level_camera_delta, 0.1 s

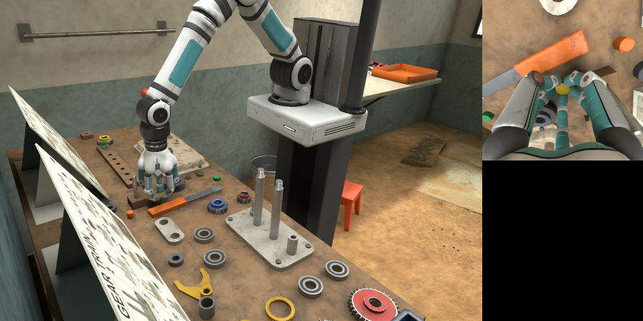R -214 550 853, 0 100 -1, -76 1 65, 19, tips 0 -17 146, 16 -5 146, 10 14 146, -10 14 146, -16 -5 146. Base. Camera 572, 2 45 89, 100 -4 0

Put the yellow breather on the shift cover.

R500478504500501501485t500520487i473509481m483476480r517477481l528509480 B500500500
